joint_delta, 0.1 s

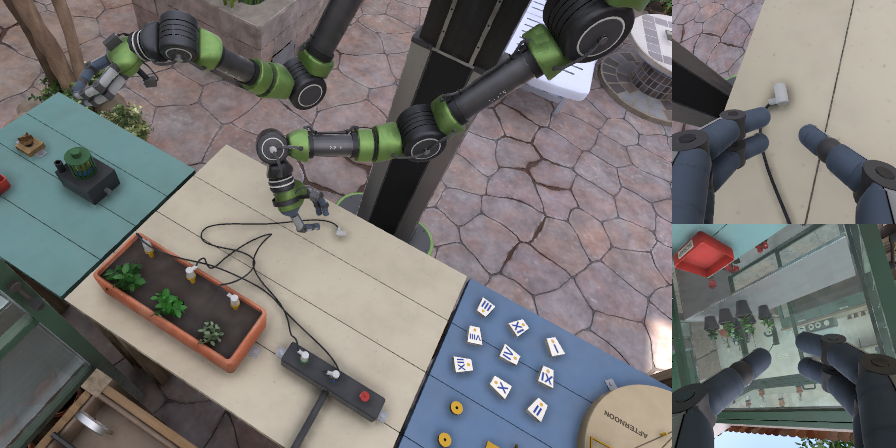R joints 30 17 113 146 74 107, 611 -578 342, 83 -33 -45, 43 89 15, 20, tips 0 -19 145, 12 18 146, -12 18 146. L joints -51 32 58 -38 -103 -140, 425 -89 82, -36 55 -75, 93 21 -29, 22, tips 0 20 145, 12 -19 147, -12 -19 147. Torso joints 687. Base. Camera 1002 154 1006, -53 -18 -83, -51 85 14

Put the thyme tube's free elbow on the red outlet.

Rt500499500i500500500m500500500 L491500460506517477500t500500500i500501500m500499500 B500500500
